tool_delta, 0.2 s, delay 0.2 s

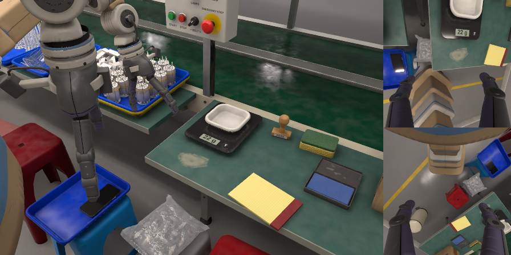R -146 321 362, 0 100 0, -16 0 99, 126, tips 0 -74 146, 0 74 147. L -108 484 719, 26 95 -15, 80 -30 -52, 126, tips 0 75 146, 0 -74 147. Camera 1387, -1 61 79, 100 2 0

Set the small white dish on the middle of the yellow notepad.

R499499500500500500500 L565540527513522503500
